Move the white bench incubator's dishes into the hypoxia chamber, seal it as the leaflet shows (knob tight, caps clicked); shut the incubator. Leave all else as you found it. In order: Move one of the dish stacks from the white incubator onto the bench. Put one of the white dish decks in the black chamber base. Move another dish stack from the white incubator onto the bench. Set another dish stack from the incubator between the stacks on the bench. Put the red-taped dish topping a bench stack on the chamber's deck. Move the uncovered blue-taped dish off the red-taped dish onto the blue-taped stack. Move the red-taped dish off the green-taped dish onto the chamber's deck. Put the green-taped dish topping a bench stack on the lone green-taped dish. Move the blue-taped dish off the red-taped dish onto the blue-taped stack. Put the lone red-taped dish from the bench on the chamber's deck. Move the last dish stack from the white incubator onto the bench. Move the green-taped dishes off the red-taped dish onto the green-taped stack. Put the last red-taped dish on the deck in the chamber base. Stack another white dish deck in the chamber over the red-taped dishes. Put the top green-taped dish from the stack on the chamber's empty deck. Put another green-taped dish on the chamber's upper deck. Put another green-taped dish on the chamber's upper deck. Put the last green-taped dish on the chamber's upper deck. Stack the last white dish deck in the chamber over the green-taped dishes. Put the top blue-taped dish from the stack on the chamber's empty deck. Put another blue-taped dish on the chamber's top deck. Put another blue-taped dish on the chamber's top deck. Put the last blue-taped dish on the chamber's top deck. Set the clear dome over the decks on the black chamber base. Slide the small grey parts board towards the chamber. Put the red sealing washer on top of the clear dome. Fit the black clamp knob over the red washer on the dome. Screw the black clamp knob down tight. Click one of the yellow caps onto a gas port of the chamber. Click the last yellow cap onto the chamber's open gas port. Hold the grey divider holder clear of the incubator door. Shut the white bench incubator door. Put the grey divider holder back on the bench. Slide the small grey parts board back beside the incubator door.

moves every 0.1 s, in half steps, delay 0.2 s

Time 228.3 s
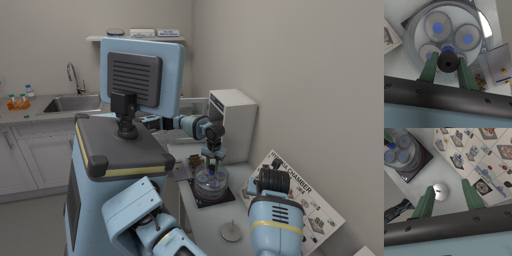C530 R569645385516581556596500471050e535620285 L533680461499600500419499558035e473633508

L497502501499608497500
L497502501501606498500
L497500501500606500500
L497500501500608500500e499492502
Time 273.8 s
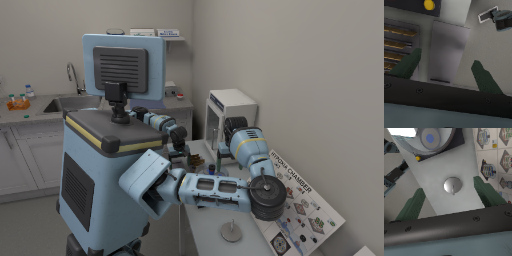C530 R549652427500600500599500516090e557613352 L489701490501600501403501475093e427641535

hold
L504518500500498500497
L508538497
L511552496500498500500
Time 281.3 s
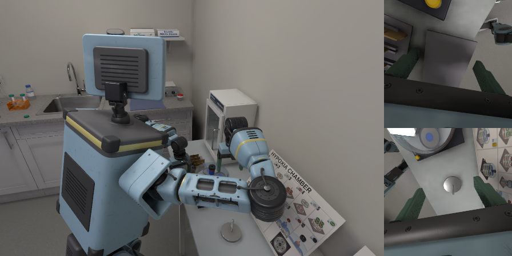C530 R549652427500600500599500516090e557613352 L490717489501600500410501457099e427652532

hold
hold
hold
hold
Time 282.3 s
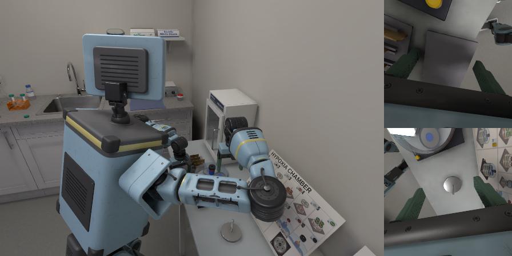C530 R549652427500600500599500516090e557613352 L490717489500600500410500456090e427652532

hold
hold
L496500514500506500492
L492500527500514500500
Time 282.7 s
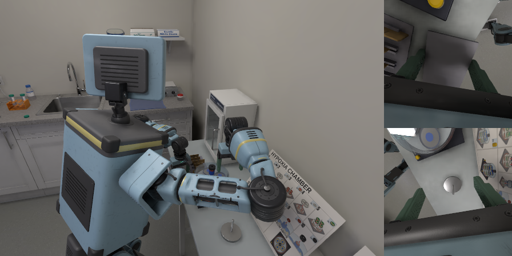C530 R549652427500600500599500516090e557613352 L490717490500600500410500457080e427652532

L488500539500518500500
L486498544500520500500
L483498550500522500500
L482498549500522500500
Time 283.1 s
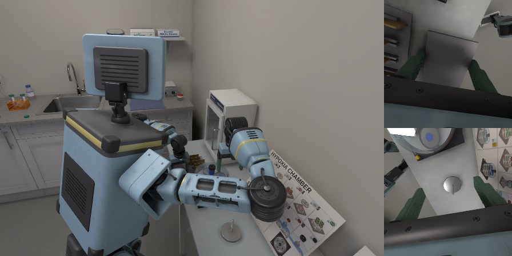C530 R549652427500600500599500516090e557613352 L487716498500600500405500470079e422650535

L478500547500524500500
L477500544501526498500e469484519
L479500541503526499500
L480500537502528501500
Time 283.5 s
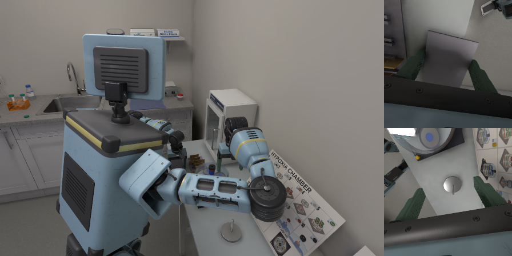C530 R549652427500600500599500516090e557613352 L482717508500600500401500488079e415648540

L481500535500528500500
L482500534500528500500
L483500532502528501500
L486500531502528501500
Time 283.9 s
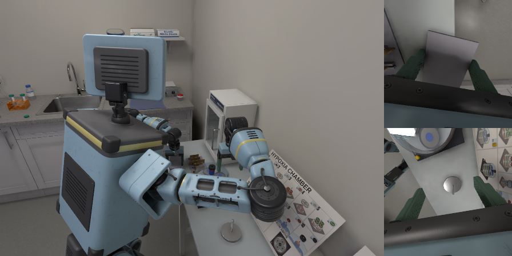C530 R549652427500600500599500516090e557613352 L479717515500600499400500507079e409646542

L487500532501526498500
L487500532501526498500
L487500532502528501500
L491500529502528501500e489486506
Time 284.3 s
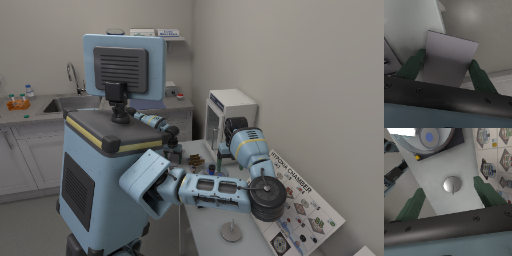C530 R549652427500600500599500516090e557613352 L476717521500600499404501527079e404644544

L491500529500528500500
L491500529500528500500
L494498528503528499500
L495500529503528499500
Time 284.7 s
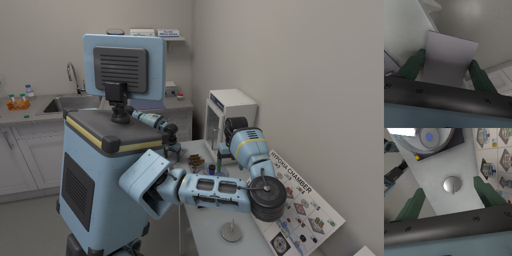C530 R549652427500600500599500516090e557613352 L473717527500600499412500547079e401642545

L497500530500528500500
L499500530500526500500
L501500531503528499500
L503500530503528499500
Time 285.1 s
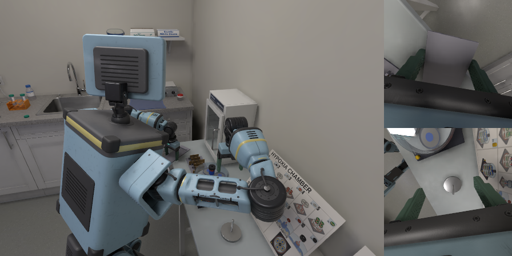C530 R549652427500600500599500516090e557613352 L473717535500600499425500566079e400641545

L507500532501528498500
L517498539502528496500e509490500
L530498549503532495500
L543498558503534493500
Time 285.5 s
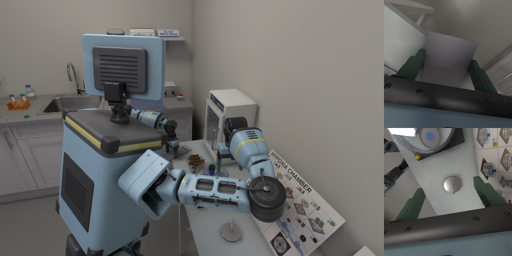C530 R548652426500600500599500516090e557613353 L471717538497600498437500577079e400641545

L561498568507538490500
L508506506499502502500 B500500500
L508506506
hold
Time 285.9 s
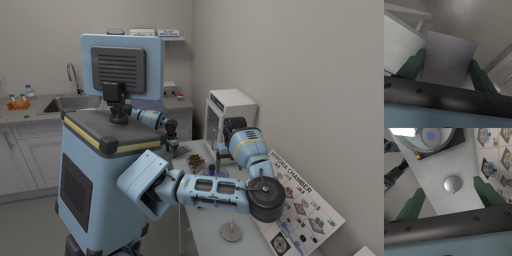C530 R548652426500600500599500516090e557613352 L470717539494600495439500579079e401640545

hold
hold
L506506505
hold
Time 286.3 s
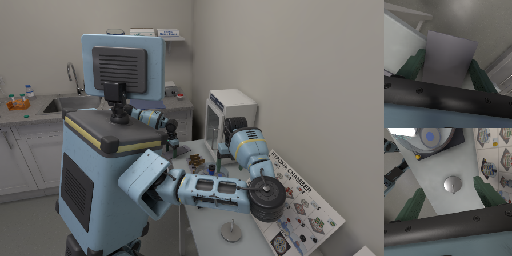C530 R548652427500600500599500516090e557613352 L470717539493600495439500579079e401640545

L503504504
L504502502
L502500501
L500498500503504499500
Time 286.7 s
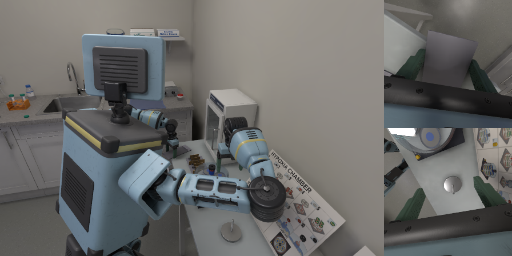C530 R549652427500600500599500516090e557613352 L470717539494600495440501580079e400640545

L498494499503506499500
L501490503501506498500
L506488507500506500500
L514492513500510500500
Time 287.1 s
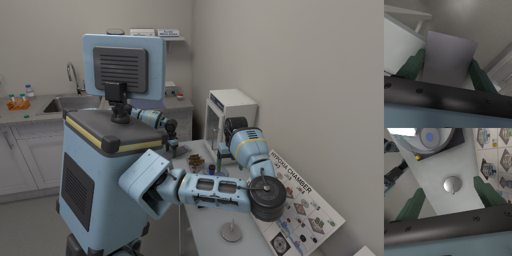C530 R549652427500600500599500516090e557613352 L470716540494600496443500582079e400640545

L522496519500512500500
L526498525502512501500
L526498525503514499500
L528498524501514498500
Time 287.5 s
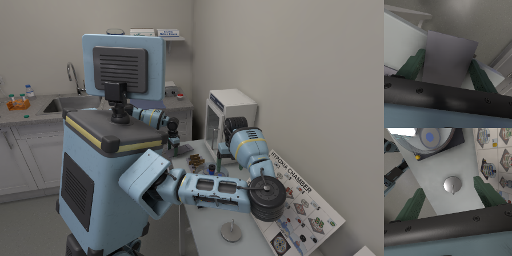C530 R549652427500600500599500516090e557613352 L474715544493600496450500586079e404639545

L528500524501512498500
L529500523500512500500
L532500522502512501500e536494490
L533498520503510499500e536494488
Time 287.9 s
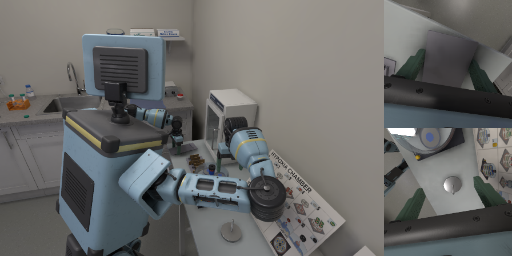C530 R549652427500600500599500516090e557613353 L481715549493600497459500591079e410640543

L534498518501510498500e535498486
L532498517501510498500
L532502517500510500500
L528498515501508498500
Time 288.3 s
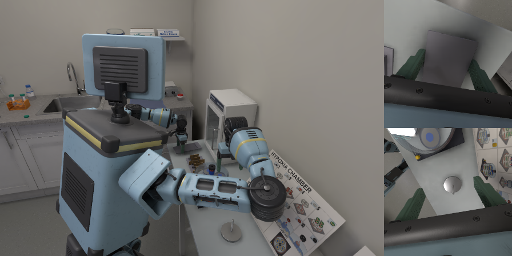C530 R549652427500600500599500516090e557613352 L488715553493600498467500594079e418639540

L522498510501506498500
L513498506
hold
hold
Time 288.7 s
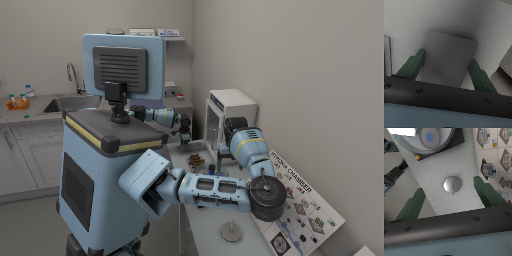C530 R549652427500600500599500516090e557613352 L492714555493600498470500595079e424640537

L499500502
hold
L500502500
L500506500
L500508500
